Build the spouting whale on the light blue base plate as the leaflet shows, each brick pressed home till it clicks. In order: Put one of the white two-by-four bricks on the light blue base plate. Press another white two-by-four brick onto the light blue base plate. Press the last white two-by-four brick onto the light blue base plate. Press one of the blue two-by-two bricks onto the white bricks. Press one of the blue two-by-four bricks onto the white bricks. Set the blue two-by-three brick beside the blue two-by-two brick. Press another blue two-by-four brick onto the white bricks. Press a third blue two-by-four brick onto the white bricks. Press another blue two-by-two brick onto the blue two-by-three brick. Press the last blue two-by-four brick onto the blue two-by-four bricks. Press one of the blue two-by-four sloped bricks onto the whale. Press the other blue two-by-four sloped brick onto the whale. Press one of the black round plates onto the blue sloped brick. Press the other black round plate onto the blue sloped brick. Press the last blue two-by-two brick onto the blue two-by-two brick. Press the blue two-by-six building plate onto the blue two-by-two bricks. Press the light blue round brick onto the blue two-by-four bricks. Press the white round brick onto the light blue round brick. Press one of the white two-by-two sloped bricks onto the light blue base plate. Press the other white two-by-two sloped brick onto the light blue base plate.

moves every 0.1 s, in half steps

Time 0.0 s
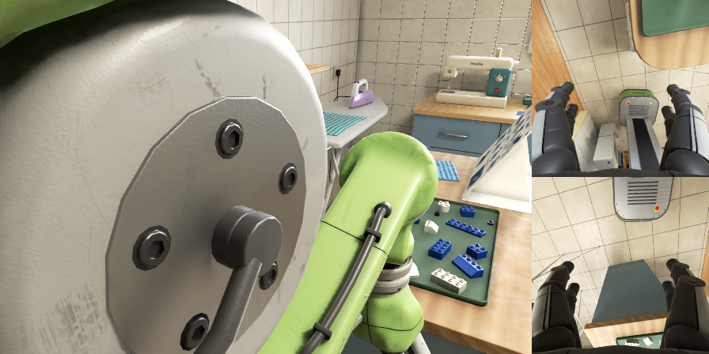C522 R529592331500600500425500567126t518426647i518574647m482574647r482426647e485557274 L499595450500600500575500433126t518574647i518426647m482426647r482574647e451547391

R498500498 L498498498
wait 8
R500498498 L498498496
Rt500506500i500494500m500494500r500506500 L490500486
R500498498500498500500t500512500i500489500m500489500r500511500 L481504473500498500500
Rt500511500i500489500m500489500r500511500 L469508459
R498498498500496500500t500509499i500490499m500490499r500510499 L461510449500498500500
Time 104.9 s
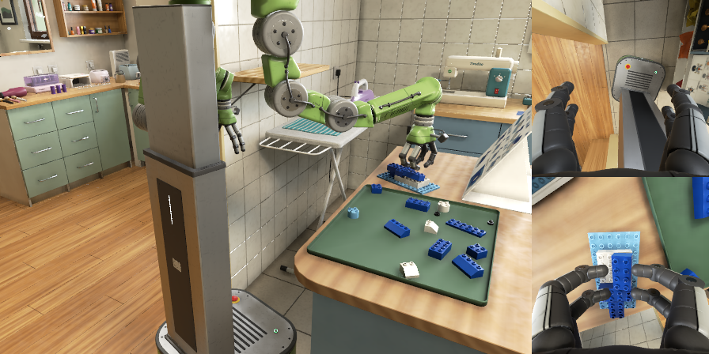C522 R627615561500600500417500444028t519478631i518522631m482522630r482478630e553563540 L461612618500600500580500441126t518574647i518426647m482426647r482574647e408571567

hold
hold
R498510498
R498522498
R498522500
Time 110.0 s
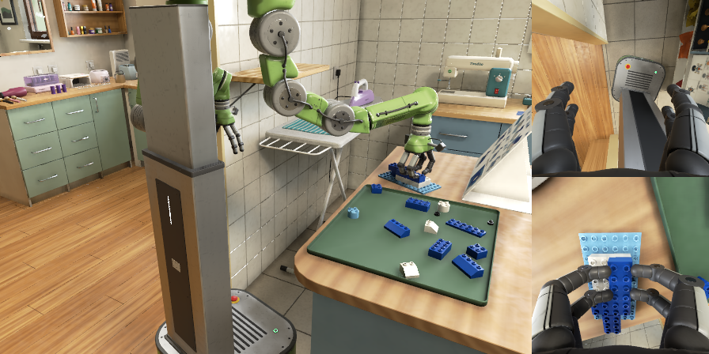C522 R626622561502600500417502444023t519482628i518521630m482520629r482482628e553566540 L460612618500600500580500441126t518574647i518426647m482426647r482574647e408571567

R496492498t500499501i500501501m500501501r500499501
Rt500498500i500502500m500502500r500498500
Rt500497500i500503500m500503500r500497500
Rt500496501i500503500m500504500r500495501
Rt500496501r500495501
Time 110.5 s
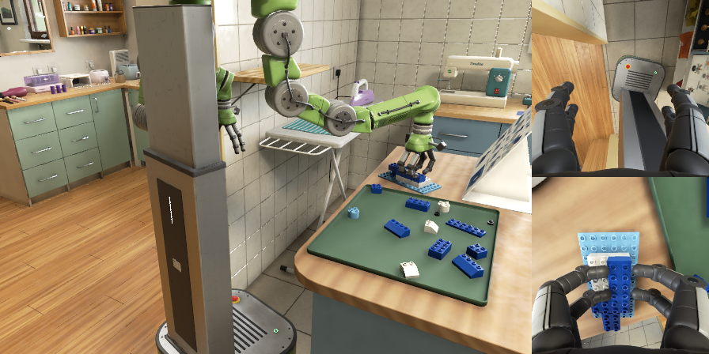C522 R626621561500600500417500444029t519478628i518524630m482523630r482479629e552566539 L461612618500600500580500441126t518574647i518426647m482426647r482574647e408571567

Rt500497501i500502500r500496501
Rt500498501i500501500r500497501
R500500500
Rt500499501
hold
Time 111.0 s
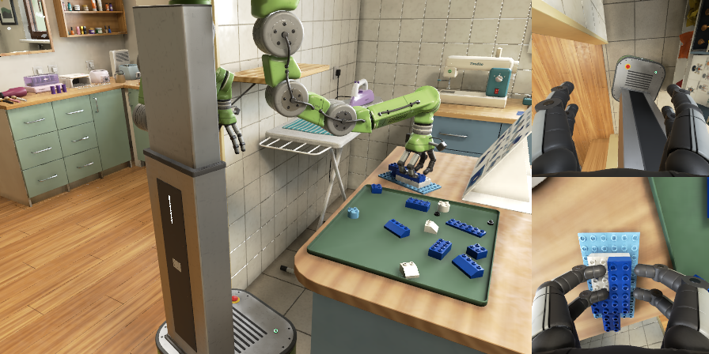C522 R626621561500600500417500444035t519475630i518525630m482525630r482475630e552566539 L461612618500600500580500441126t518574647i518426647m482426647r482574647e408571567

hold
R496488492500492500500t500501500
R494478482500486500500t500504499i500495499m500496499r500504499
R489478462500484500500t500503500i500498500m500498500r500502500
R482482440500484500500i500497499m500497499r500503499
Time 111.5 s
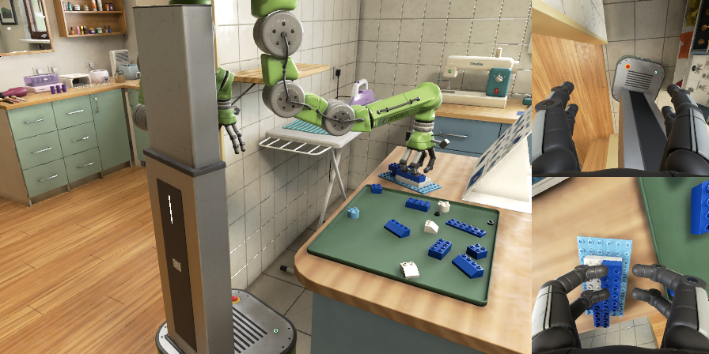C522 R625618554500600500423500436029t519478630i518523630m482523630r482477630e551565538 L461612618500600500580500441126t518574647i518426647m482426647r482574647e408571567

R476488421500484500500t500505498i500493497m500492497r500508497
R474492411500484500500t500499500i500499500m500499500r500501500
R474498407500484500500t500503499i500494499m500495499r500505499
R474504407498484500500t500498501i500503502m500503502r500497502
R476508413498484502500t500499501
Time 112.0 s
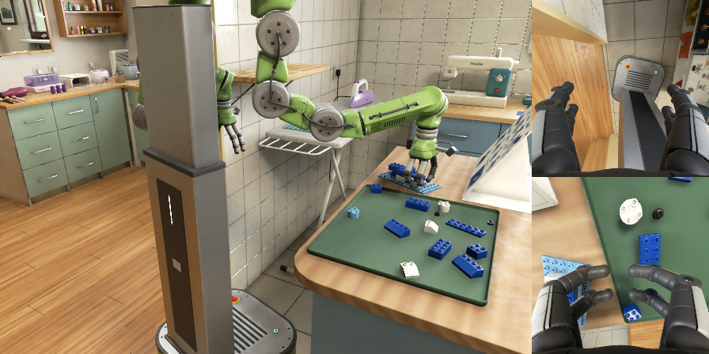C522 R618617530500600500434501425024t519479630i518519630m482519629r482481629e542566529 L461612618500600500580500441126t518574647i518426647m482426647r482574647e408571567

R478514423498486502500
R483518442498486500500
R487518460500488500500
R493510480500494500500
hold
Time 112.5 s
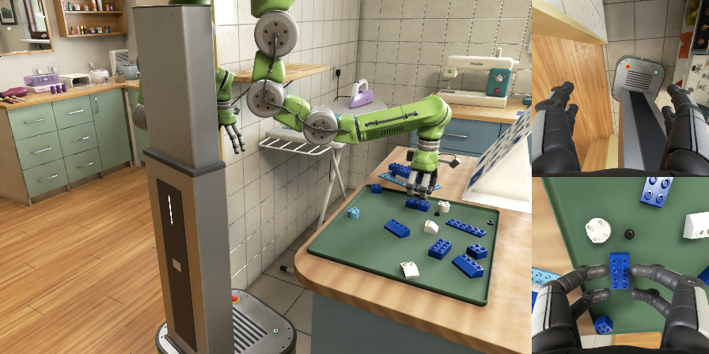C522 R615621518500600500442500419027t519478630i518522630m482522630r482479630e539568524 L461612618500600500580500441126t518574647i518426647m482426647r482574647e408571567

hold
hold
hold
R500510502
R500522502
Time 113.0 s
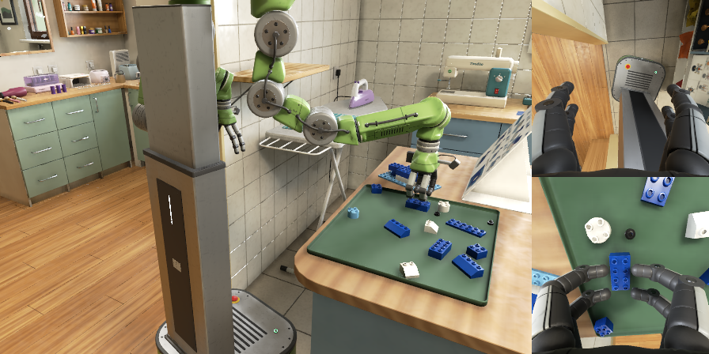C522 R615623518500600500441500419027t519478630i518522630m482522630r482479630e539568524 L461612618500600500580500441126t518574647i518426647m482426647r482574647e408571567

R500522502
R498516500
R498510500
R498506500t500504500i500497500m500498500r500502500
R498502500t500506500i500492500m500492500r500508500
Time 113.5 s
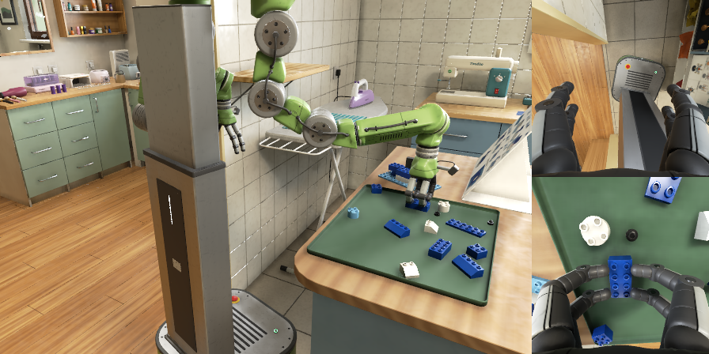C522 R615626518500600500442500419024t519480631i518520630m482521630r482480630e539570525 L461612618500600500580500441126t518574647i518426647m482426647r482574647e408571567

R498502500i500493500m500490500r500510500
Rt500503500m500495500r500505500
Rt500500499i500497499m500498499r500502499
Rt500503497i500492495m500493495r500507495
Rt500507495i500486492m500487492r500513492
R500498502t500509495i500485492m500486491r500515491
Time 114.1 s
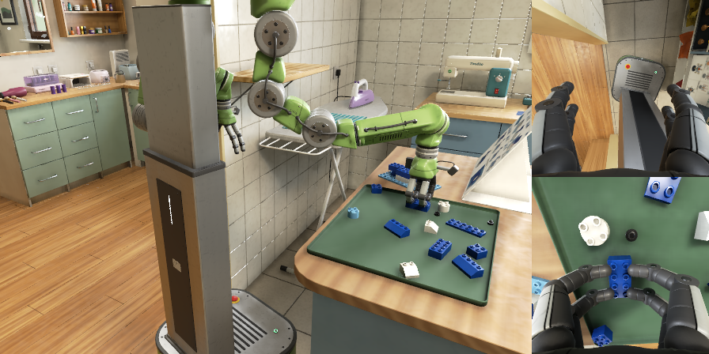C522 R615626518500600500441500419020t519482630i518517630m482516631r482483631e538570525 L461612618500600500580500441126t518574647i518426647m482426647r482574647e408571567

R500484504500502500500m500486492r500515492
R502466506500506500500t500506497i500490495m500490495r500511495
R505450520500510500500
R513442536500514500500r500511494
R523442559500516500500
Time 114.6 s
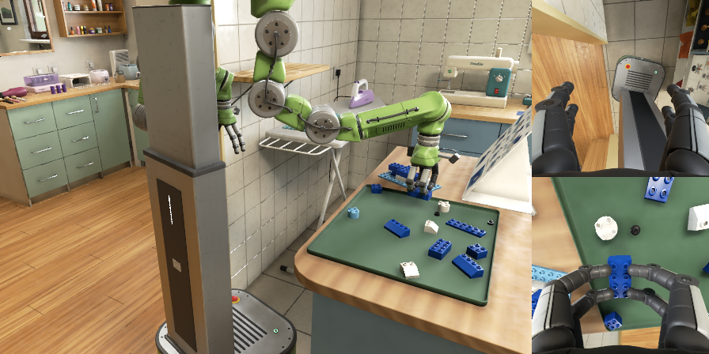C522 R617617523500600500436500423019t519482630i518517630m482516631r482483631e541566526 L461612618500600500580500441126t518574647i518426647m482426647r482574647e408571567

R530450575500516500500
R534464585500516500500
R536476591500514500500
R538488593500514500500i500489495m500490494r500512494
R536498591502516500500t500507496i500488494m500488493r500513493
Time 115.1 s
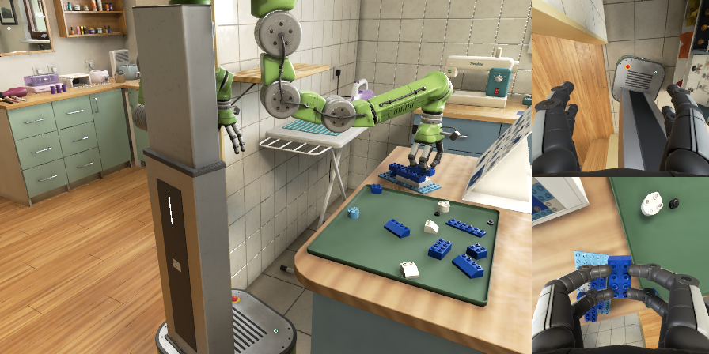C522 R627608546500600499425499434019t519482630i518517630m482516631r482483631e552561534 L461612618500600500580500441126t518574647i518426647m482426647r482574647e408571567

R534508587502516500500t500508496i500486493m500487492r500515492
R530516579502516498500m500486492r500515491
R521522559502514498500
R513522538500510498500
R506512518500506498500
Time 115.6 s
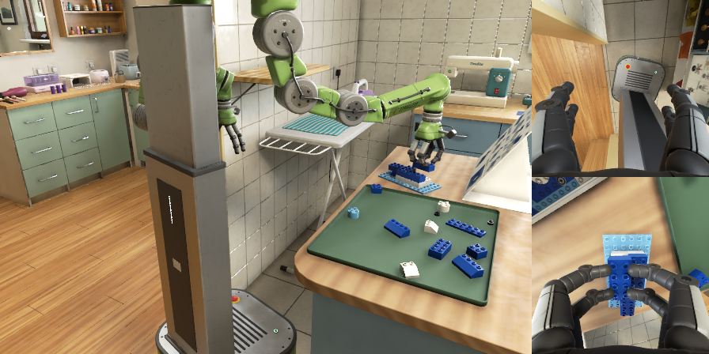C522 R634613565499600499417499444019t519482630i518517630m482516630r482483631e561559543 L461612618500600500580500441126t518574647i518426647m482426647r482574647e408571567

R500502504
Rt500505497i500490495m500490495r500511494
hold
hold
hold
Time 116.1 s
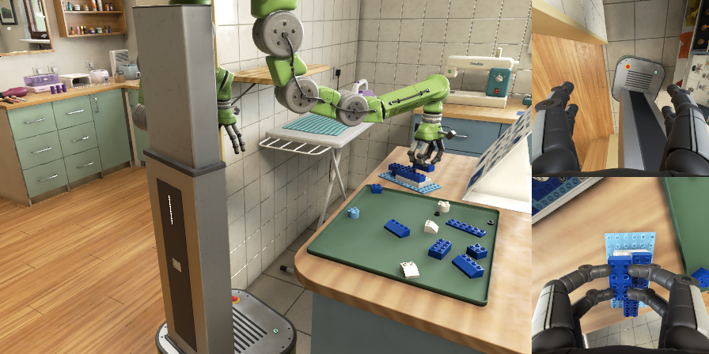C522 R634613565500600500416500445019t519482630i518517630m482516631r482483631e561559543 L461612618500600500580500441126t518574647i518426647m482426647r482574647e408571567

R494510500
R492522500
R492522498
R496514498
R498510500
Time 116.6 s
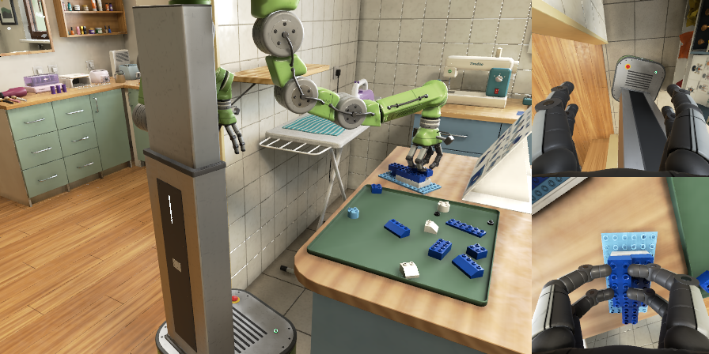C522 R633618565500600500417500445019t519482630i518517630m482516631r482483631e560562543 L461612618500600500580500441126t518574647i518426647m482426647r482574647e408571567

R498506500
R496506500
R496506500
R496504502
Rt500506497i500489495m500489494r500512493
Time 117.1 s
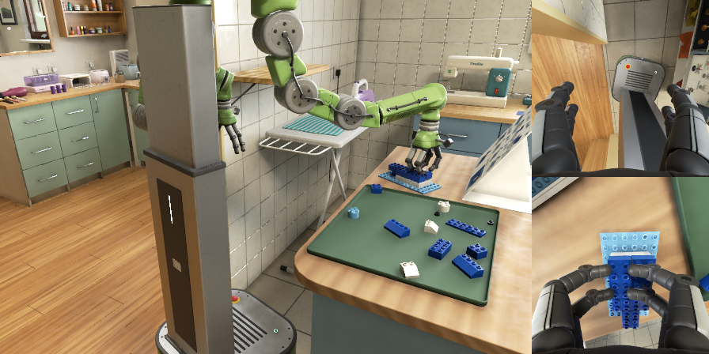C522 R633620565500600500416500445020t519482630i518517630m482516631r482483631e560562543 L461612618500600500580500441126t518574647i518426647m482426647r482574647e408571567

Rt499507497i500488494m500488493r500514492
R496502498t499508496i500486493m500487492r500515491
Rm500486492r500516491
R498502496t500506497i500489495m500489494r500512493
R498502498t500502499i500496498m500496498r500504498
Rt500499500i500501500m500501500r500499500
R498500500t500498500
